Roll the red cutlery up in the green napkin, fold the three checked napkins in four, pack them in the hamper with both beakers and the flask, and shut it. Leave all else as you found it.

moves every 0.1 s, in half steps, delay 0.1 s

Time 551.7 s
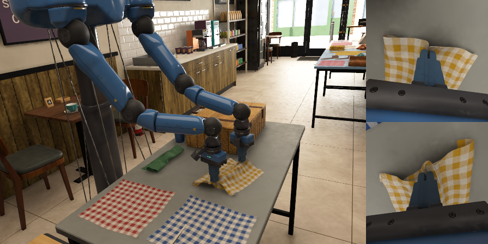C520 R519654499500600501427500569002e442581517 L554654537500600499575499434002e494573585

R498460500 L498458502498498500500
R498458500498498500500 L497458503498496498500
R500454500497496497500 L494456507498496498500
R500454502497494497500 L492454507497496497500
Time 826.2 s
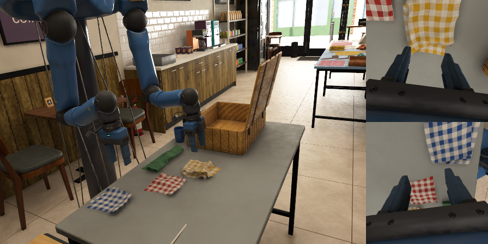C520 R433619481508600496413509549061e370585533 L505634529508600497556498583055e453585595

L483536476502490511500
L489522485501494506500
L493510494
L498502498500500502500
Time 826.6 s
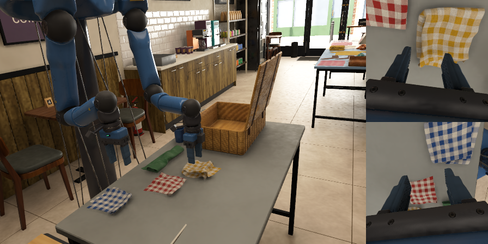C520 R433619481508600496413509549061e370585533 L501643523500600499549500587055e455583590

hold
hold
L500510500500498498500
L500522500502496498497
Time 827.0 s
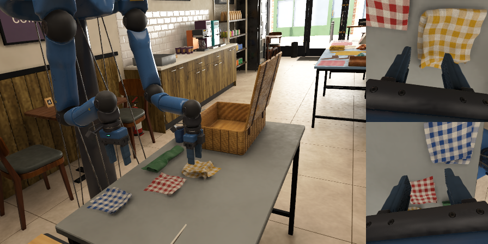C520 R433619481508600496413509549061e370585533 L501643523499600499549501587055e456583589

L498534500504494499500
L498540498502494498500
L498542500502492498500
L498540500505492497496
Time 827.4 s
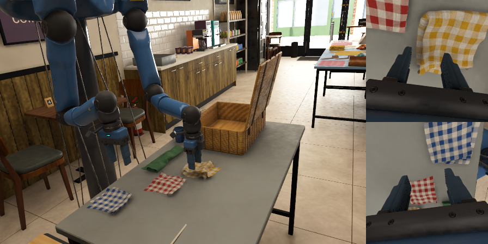C520 R433619481508600496413509549061e370585533 L500650523500600501545499589052e456583588

L498536498
L498530498500496498500
L500522500500498500500
L500514500
